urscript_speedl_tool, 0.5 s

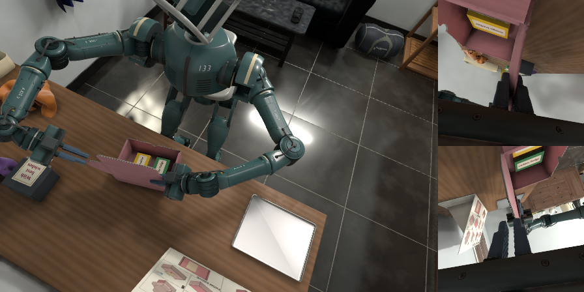R -341 748 350, 86 50 -14, 23 -11 97, 10. L -127 830 323, -83 50 25, -23 10 -97, 8. Base. Camera 974, 10 87 49, 99 -11 0

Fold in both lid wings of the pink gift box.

speedl(in_tool([0.151, -0.032, 0.024, 0.00, 0.00, 0.01]), a=5) # right
rq_move(255) # right
speedl(in_tool([0.000, 0.000, 0.000, 0.00, 0.00, 0.00]), a=5) # left
rq_move(255) # left
set_base([0.000, 0.000, 0.000])
